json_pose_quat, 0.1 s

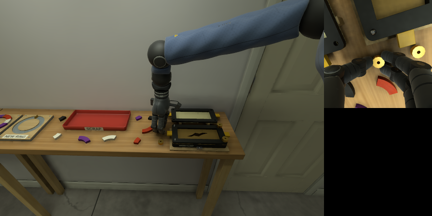R 702 22 902, -1 0 -100, -94 34 1, 13, tips 0 -21 176, 15 15 178, -15 15 178. Base. Head 2 35. Camera 145 0 1413, 82 3 -58, 3 -100 0
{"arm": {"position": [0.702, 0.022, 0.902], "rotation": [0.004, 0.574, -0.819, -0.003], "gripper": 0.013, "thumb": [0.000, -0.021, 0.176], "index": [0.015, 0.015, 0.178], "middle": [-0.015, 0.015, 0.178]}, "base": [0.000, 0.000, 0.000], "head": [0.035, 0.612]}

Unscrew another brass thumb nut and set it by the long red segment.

{"arm": {"position": [0.703, 0.021, 0.901], "gripper": 0.000, "thumb": [0.000, -0.018, 0.175], "index": [0.015, 0.012, 0.177], "middle": [-0.015, 0.012, 0.177]}, "head": [0.033, 0.613]}
